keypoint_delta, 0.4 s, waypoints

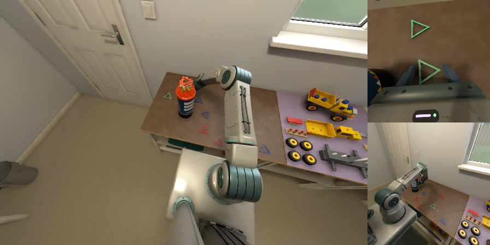R 10 775 686, -54 83 13, 24 1 97, 73. Base. Camera 1538, 0 87 48, 100 0 0

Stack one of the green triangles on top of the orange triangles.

R500507500500500501500500500 B500500500
